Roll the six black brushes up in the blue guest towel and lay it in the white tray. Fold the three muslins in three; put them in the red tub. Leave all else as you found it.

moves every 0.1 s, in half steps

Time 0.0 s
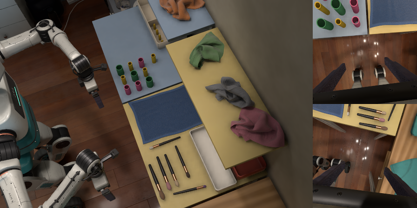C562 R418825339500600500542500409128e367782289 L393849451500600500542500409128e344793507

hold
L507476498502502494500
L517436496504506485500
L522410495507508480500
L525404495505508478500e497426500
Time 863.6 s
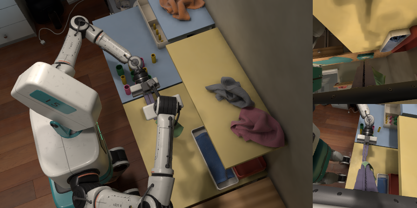C562 R472784398484588544594500535002e473742296 L466842413532544416593500536002e383789506

hold
hold
L499502502502500501509
hold
hold
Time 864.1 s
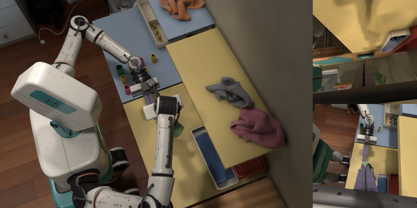C562 R472784398484588544594500535002e473742296 L466842413532544416593500536002e383789506

hold
hold
L502498501500500500500
L502498501500500500509
hold
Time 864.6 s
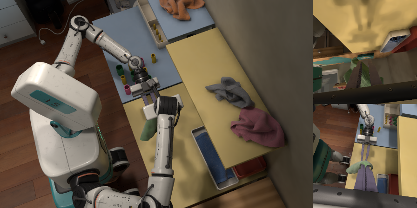C562 R472784398484588544594500535002e473742296 L466842414532544416593500536020e383789506

hold
hold
L500500500500500500510
hold
hold
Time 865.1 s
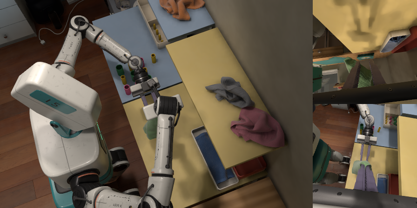C562 R472784398483588544594500535002e473742296 L466842414532544416593500536030e383789506

hold
L497500503
L495496512
L493494518500500500504
L492492522
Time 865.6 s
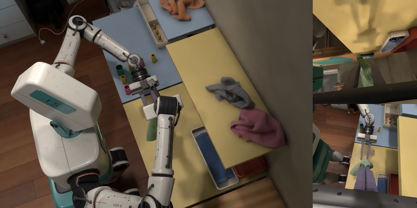C562 R472784398483588544594500535002e473742296 L465841416532544416593500536030e381789506

L491492526500500500507
L488492529
L487490531500500500510
L487490534
L488492532
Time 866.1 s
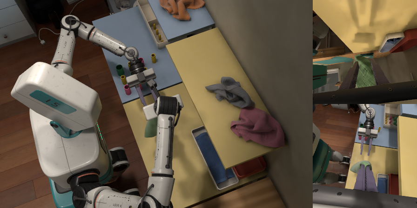C562 R472784398483588544594500535002e473742296 L462839425532544416593500536040e373788507

L489492528
L491492523500500500504
L492494522
L493496515
hold
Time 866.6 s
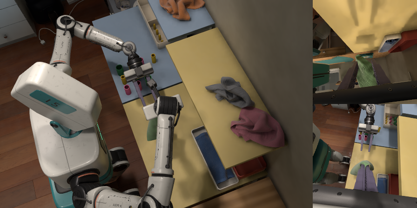C562 R472784398483588544594500535002e473742296 L460837430533544416593500536044e368788507

L499500502
hold
hold
hold
hold
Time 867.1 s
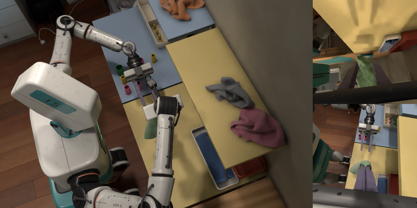C562 R472784398483588544594500535002e473742296 L460837431532544416593500536044e368788507

hold
hold
hold
hold
hold
